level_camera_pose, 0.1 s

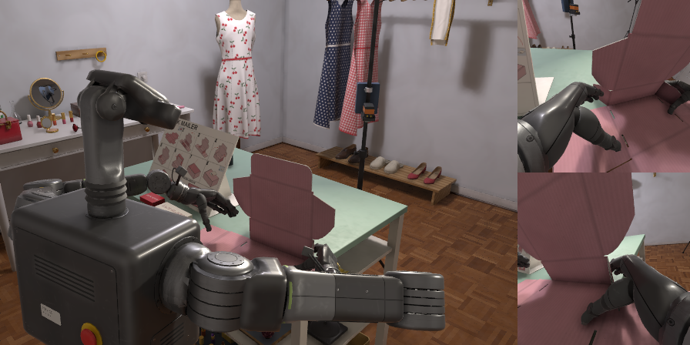R 126 693 1051, -54 53 65, 60 -30 74, 96, tips 25 -14 122, 20 96 126, 4 104 125, -12 105 122, -28 102 104. L -114 626 1176, 56 72 -40, -63 7 -77, 96, tips 15 10 123, 21 -104 125, 4 -104 126, -12 -104 122, -28 -102 103. Base. Camera 1516, 0 37 93, 100 0 0
R531673513446553565560470574096t500500500i500500500m500500500r500500500l500500500 L472656544556572460437507423096t500500500i500500500m500500500r500500500l500500500 B500500500

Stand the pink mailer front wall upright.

R531676512447554565558468575095t478501498i500495501l500501499 L470653535554579471436516425096t501500500l499498500
